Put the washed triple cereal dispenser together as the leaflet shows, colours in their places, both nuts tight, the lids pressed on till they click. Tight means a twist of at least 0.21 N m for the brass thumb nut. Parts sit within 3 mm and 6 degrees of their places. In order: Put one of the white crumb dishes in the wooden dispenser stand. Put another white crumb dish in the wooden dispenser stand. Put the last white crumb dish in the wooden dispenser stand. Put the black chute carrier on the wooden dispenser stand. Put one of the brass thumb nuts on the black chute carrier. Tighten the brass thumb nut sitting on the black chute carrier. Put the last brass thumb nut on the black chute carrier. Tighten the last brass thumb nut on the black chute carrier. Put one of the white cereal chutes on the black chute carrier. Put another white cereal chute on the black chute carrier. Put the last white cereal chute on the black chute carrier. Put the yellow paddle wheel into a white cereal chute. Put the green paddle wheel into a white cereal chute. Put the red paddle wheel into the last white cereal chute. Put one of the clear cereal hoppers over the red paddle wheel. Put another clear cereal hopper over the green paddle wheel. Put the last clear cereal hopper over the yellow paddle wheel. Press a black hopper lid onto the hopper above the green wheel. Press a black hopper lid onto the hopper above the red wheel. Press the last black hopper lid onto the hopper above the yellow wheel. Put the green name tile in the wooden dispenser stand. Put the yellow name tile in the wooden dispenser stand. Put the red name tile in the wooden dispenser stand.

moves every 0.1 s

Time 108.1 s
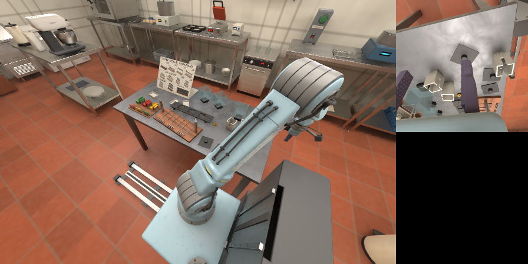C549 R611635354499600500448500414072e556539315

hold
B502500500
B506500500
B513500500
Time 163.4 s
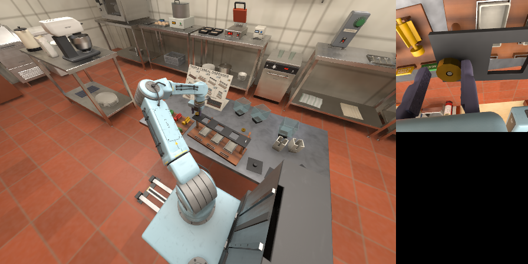C549 R500657423499600500587501451044e449578367

R502500499
R505500498500498500500
R505500501500486500500
R504500504500472500500
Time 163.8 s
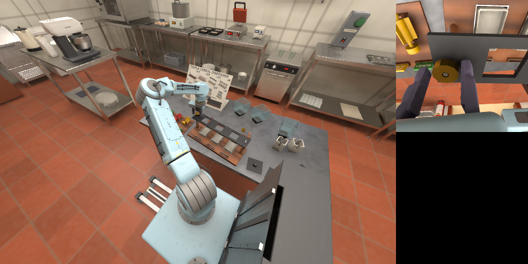C549 R502657423499600499593501464044e451577367

R503499507500459500500
R501500509500450500500
R500500510500445500500
R498499510500445500500
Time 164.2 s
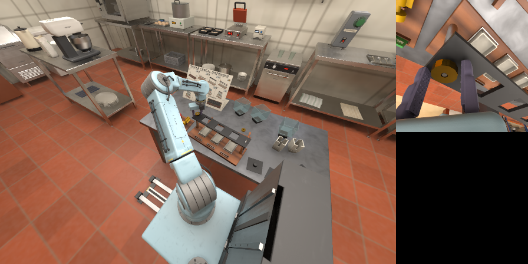C549 R502657427500600499592501538044e459570368

R496499509500445500500
R494500508500445500500
R492500506500446500500
R491499505500445500500
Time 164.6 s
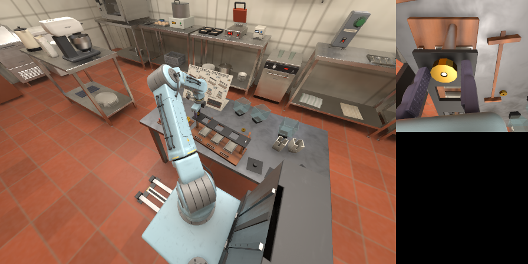C549 R499657430500600499534501594044e467564368

R491499503500446500500
R490500501500445500500
R490500498500444499500
R491500496500445499500
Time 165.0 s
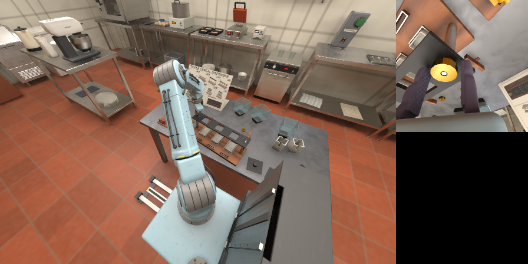C549 R495657430501600500453500588044e474559366

R492500495499445500500
R493500493499446500500
R494499492500445500500
R496500491500445500500
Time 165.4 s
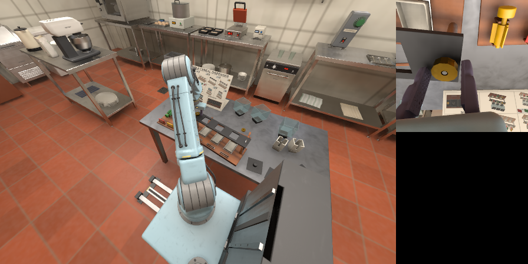C549 R492657427501600501403500525044e482554364

R499500491500446500500
R500500490500445500500
R502499490500445499500
R504500491500444499500
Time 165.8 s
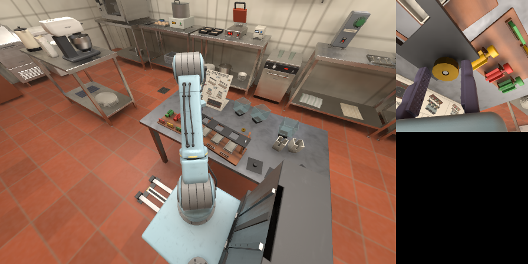C549 R492657422500600501416501445044e491550363

R506500492500446500500
R508500493499445500500
R508500495499445500500
R509500497500445500500
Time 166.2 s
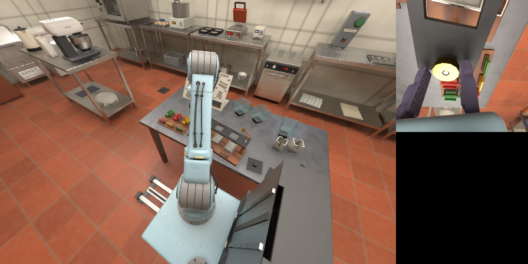C549 R496657420500600500484500401044e503549361

R510500499500445500500
R510500501500445500500
R509501503500445500500
R509500505499445500500
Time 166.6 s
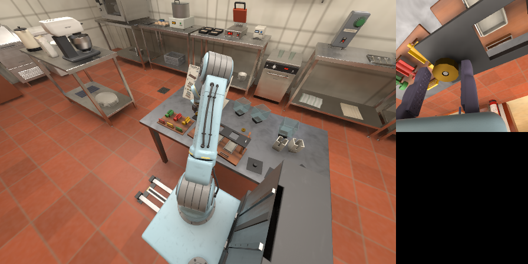C549 R500657420499600500562501422044e514550361

R507500507499445500500
R506500508500447500500
R504500506500457500500e523512503
R502500505500471500500
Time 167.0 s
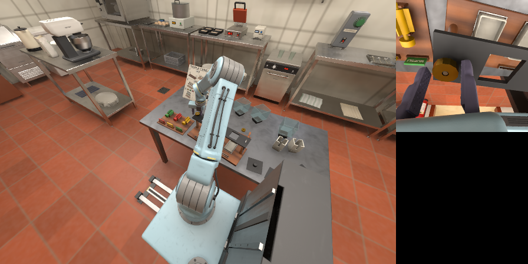C549 R502657423499600499598500481044e523555363

R499500504500485500500
R495500503501495499460
R496500502501500500460
R499500500500501500460
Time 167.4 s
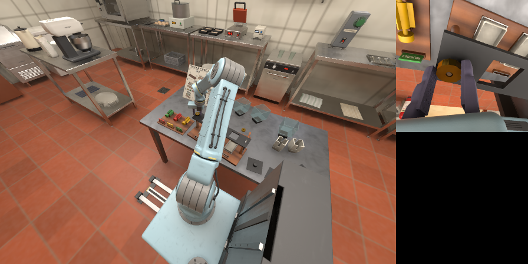C549 R501657424500600500599500489032e524556363

R499500500500500500466
hold
R500500500
hold
hold
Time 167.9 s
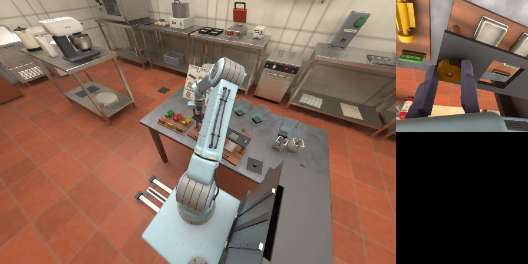C549 R501657424500600500599500489031e524556363

R500500498500514500500
R500500497500530500500
R498500496500541500500
R497500495500549500500
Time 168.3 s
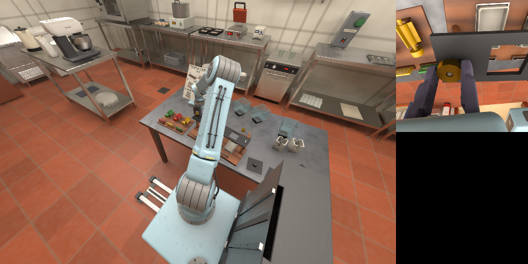C549 R500657423500600500583500445031e520554363

R495500496500552500500
R494500497501554500500
R493500498501556500500
R493499500501555500500
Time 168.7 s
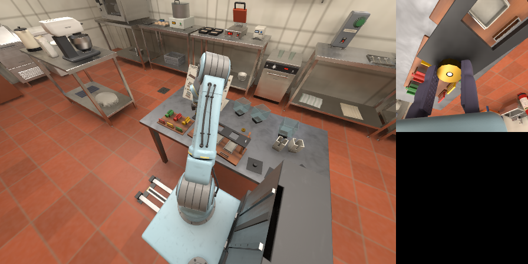C549 R498657421500600500516499401031e512551362

R493499502501555500500
R493499504501555500500
R493499506501556500500
R494499507501555500500
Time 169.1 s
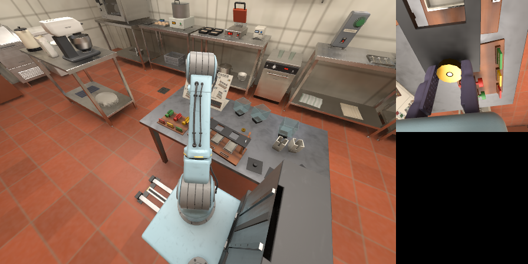C549 R495657422500600499438499422031e501550363

R495499508501554500500
R497499509501555500500
R498499510501555499500
R500499511501555499500
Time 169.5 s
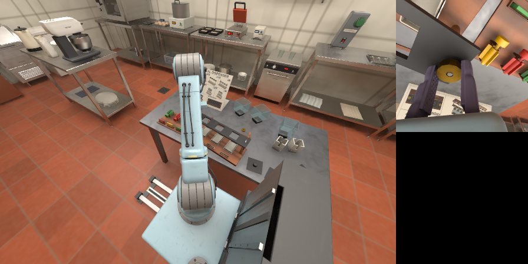C549 R493657424500600499400499493031e491551364

R502499510501554499500
R504499510501555499500
R505499510501555499500
R507498509501555499500
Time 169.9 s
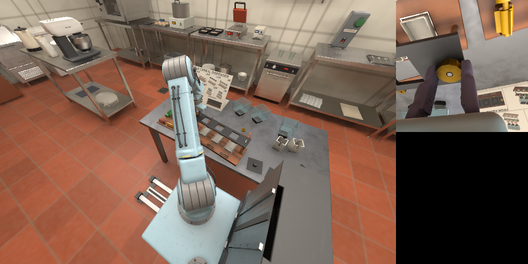C549 R494657427499600499428500569031e482554365

R508498507501555499500
R509498506501555499500e485509503
R509498504500555499500
R510498502500555499500
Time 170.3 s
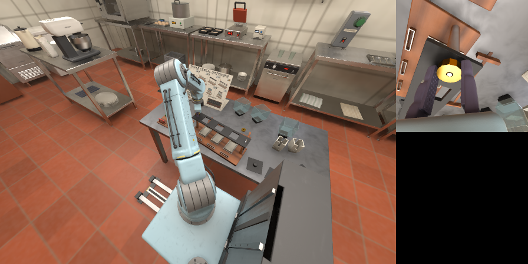C549 R497657429499600500503500600031e475558366

R510498500500555499500
R509498499500555500500
R508498497500556500500
R507498496500554499500
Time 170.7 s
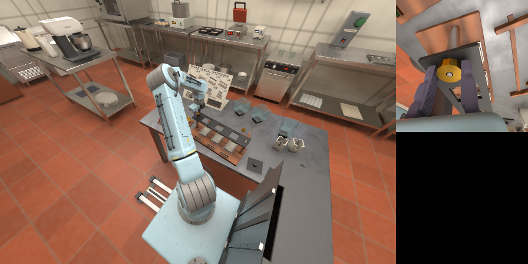C549 R500657427499600500576501565031e467563367

R506498495500555499500
R504498494500555500500
R502498494501555500500
R501498494501555500500
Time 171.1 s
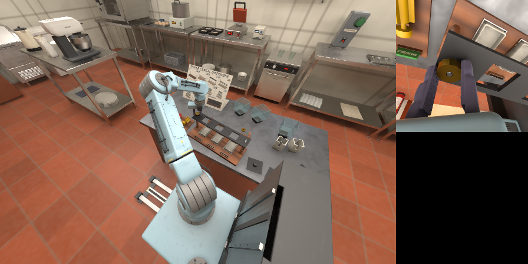C549 R501657425500600500599500489031e458569367

R500498495500544500500
R499498497500531499500
R500498499500518499500
R500498500
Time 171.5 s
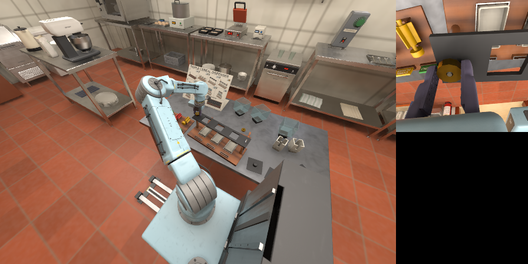C549 R501657423500600500587500451031e452574366

hold
hold
R500498501500500500514
R500498501500500500513
R500498501
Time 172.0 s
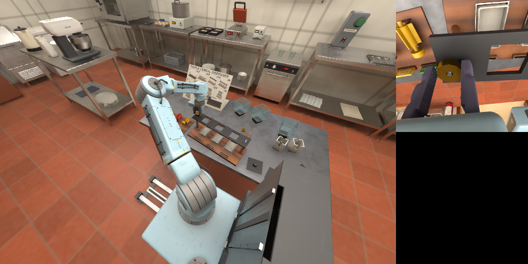C549 R501657423500600500587500450040e452574366

hold
R501500499500499500500
R503500498
R504500498500493500500
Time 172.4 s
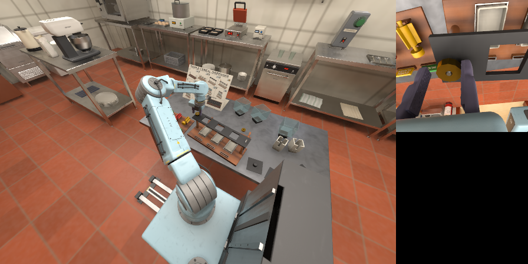C549 R501656423500600500587500451044e452574366

R504500501500480500500
R503500505500466500500
R502500509500453500500
R500500510500446500500
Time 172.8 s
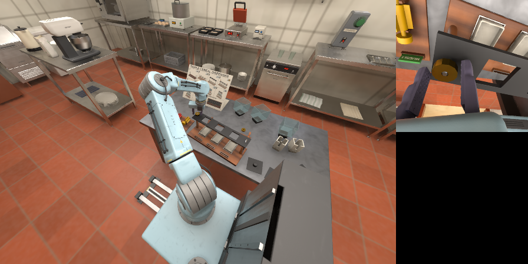C549 R503657425500600500600500496044e458569367

R498500510500444500500
R496500509500444500500
R494500508500444500500
R493499507500444500500
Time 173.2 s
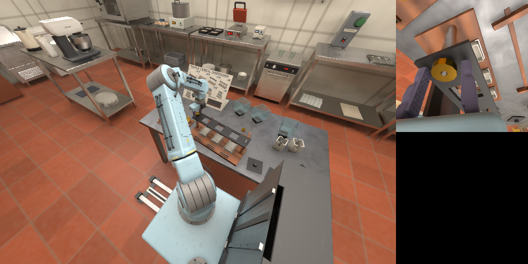C549 R501657429500600500568500573044e468563367

R492500505500444500500
R491500503500444500500
R490500501500444499500
R489500499500444499500
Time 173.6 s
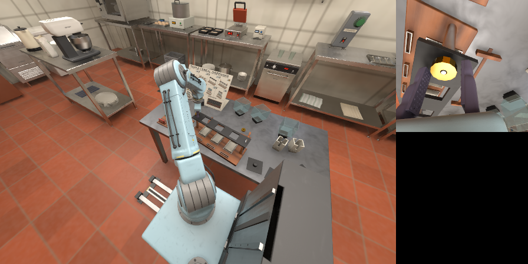C549 R497657430500600500490500599044e475559367

R490500497499444500500
R492500495499444500500
R493500493500444500500
R494500491500445500500
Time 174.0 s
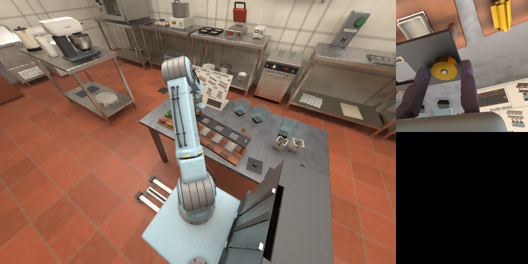C549 R493657428500600500418500558044e483554365

R496500491500444500500
R498500490500443500500
R501500490500444499500
R503500490500444499500
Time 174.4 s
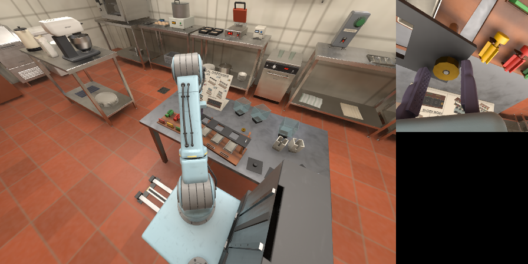C549 R492657424500600500403500477044e491551363

R504500491499444500500
R506500492499444500500
R508500494500443500500
R509500495500444500500
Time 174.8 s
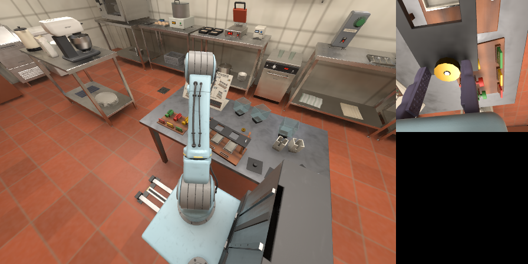C549 R495657421500600500453500412044e502549362

R510500497500444500500
R510501500500445500500
R510501502500444500500
R509500504499444500500
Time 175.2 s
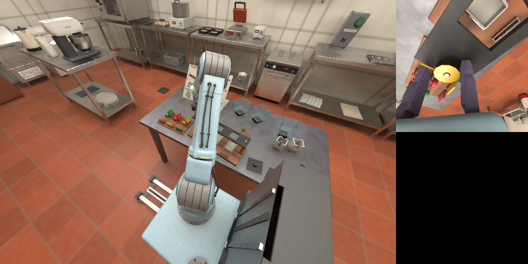C549 R499657420500600500536500407044e513550361

R508500505499446500500
R507501507500447500500
R505500508500448500500
R503500508500451500500
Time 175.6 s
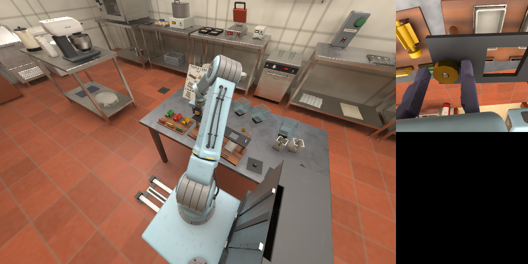C549 R502657423500600500592500462044e522554363

R502500507500461500500
R500501505500472500500
R497500503500485500500
R495500501500496500460
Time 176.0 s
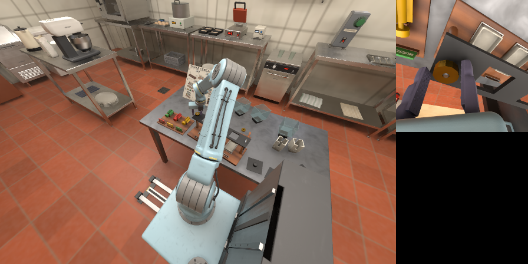C549 R502657425500600501600500505044e525557364

R497500499500500500460
R499500499499501500460
hold
R501500500500500500500
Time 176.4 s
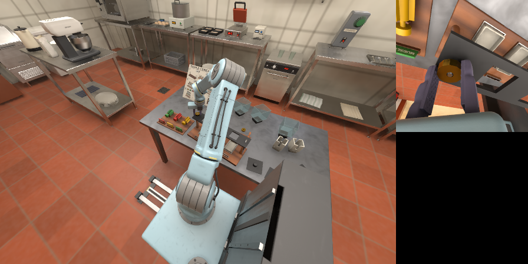C549 R501657425500600500600500505030e525557364

hold
hold
hold
R501500498500514500500e500498499
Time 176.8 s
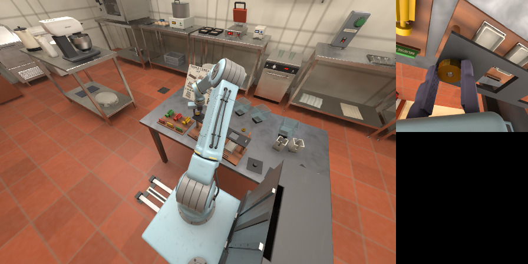C549 R501657425500600500600500503030e525557364

R500500497500529500500
R499500495500542500500
R498500494500550500500
R496500494501554500500
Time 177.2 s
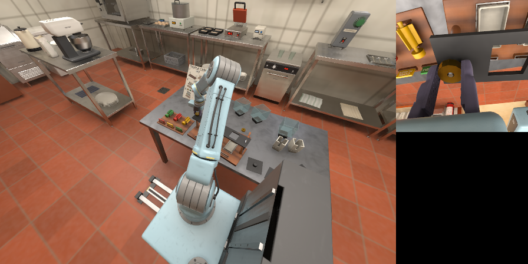C549 R500657423500600500580500441029e521554363

R495500495501555500500
R494500496501554500500
R493500498501554500500
R492499499501554500500
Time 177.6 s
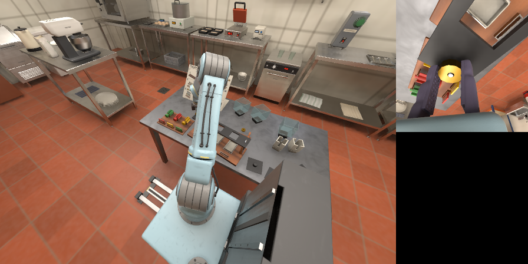C549 R498657421500600500511500401029e511551363

R492499501501554500500
R492499503501554500500
R492499505501554500500
R493499507501554500500
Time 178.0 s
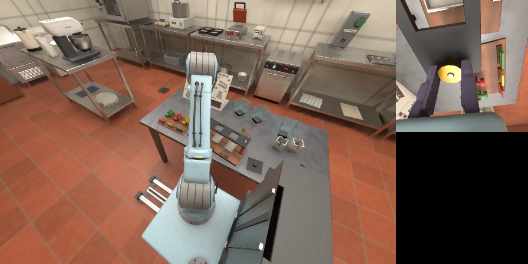C549 R495657422500600499435499424029e501550363

R494499508501554500500
R495499510501554500500
R497499510501554500500
R499499511501554499500
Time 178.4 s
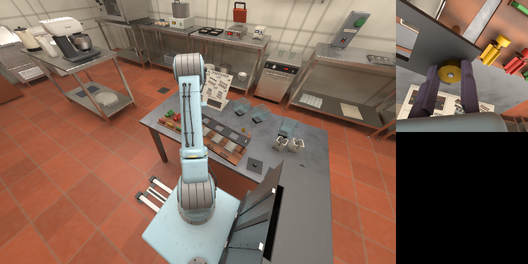C549 R493657424500600499400499496029e492551364

R500499511501553499500
R502499511501554499500
R504499511501554499500
R506499510501553499500
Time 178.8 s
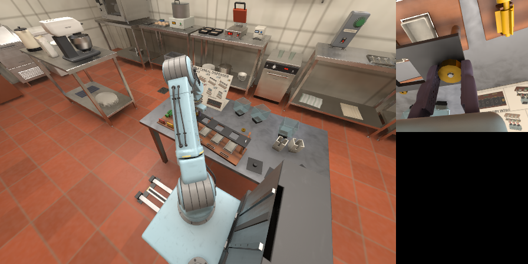C549 R494657427499600499429500570029e483554365

R507499509501554499500
R509499507501554499500e485509503
R509499505501554499500
R510499503500553499500
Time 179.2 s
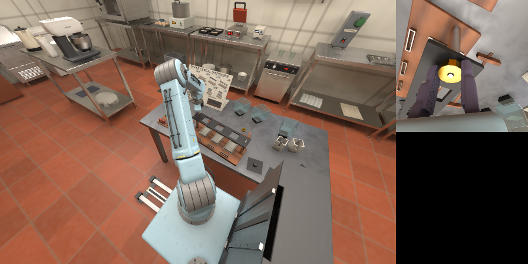C549 R497657428499600500503500600029e475558366

R510499502500554499500
R510499500500554499500
R509499498500554499500
R508499496500554499500
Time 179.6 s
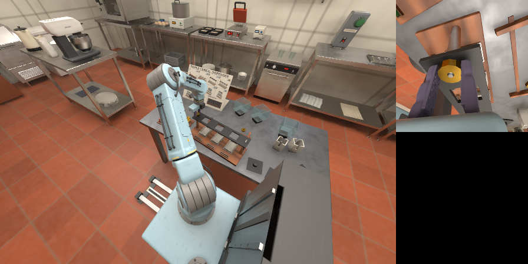C549 R499657427499600500575501566029e467563367

R507499495500552499500
R505499495500541500500
R504499496500529500500
R503499498500516499500
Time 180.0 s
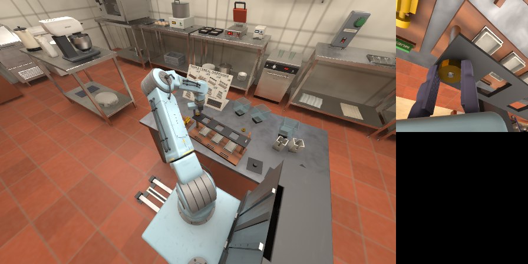C549 R501657426500600500598500518029e460567367

hold
hold
R502499499500509500500
R501500498500517500500
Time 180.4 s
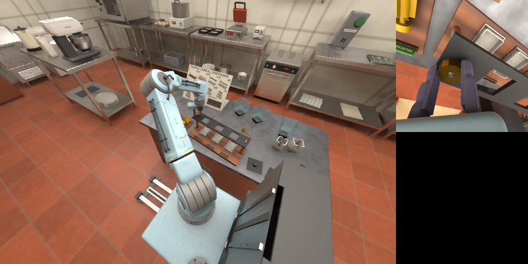C549 R501657426500600500600500508029e459568367

R500500498500519500500
R500500498500516500500
R500500498500511500500
R500500499
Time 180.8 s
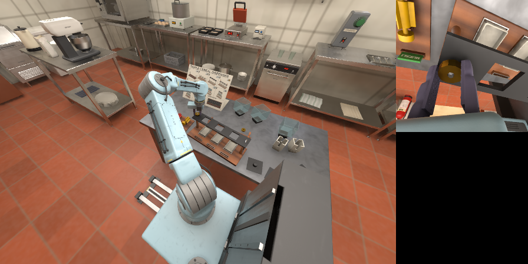C549 R501657425500600500600500492029e457570367

hold
hold
R500500499500510500500
R500500498500518500500
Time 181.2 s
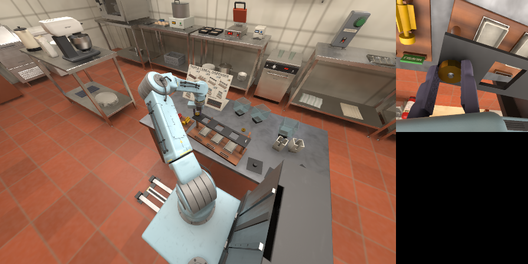C549 R501657425500600501599500484030e456570367

R500500498500520500500
R499500497500517500500
R499500497499511500500
R498500497
